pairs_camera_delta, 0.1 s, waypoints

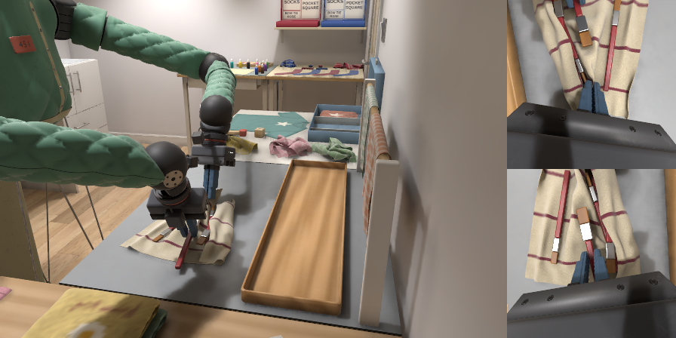R -140 134 882, 11 67 73, 99 -3 -12, 11. L -110 63 1026, -8 100 -3, -83 -5 56, 3. Base. Camera 494, -1 -93 -38

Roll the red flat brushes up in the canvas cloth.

R: position x=-8 y=+6 z=+4 rotation rx=-1.7 ry=+2.3 rz=+3.3 grip=-10 | L: position x=+0 y=-1 z=+10 rotation rx=+2.6 ry=-2.7 rz=-0.4 grip=+3 | base forward=+0 left=+0 turn_left=+0.0
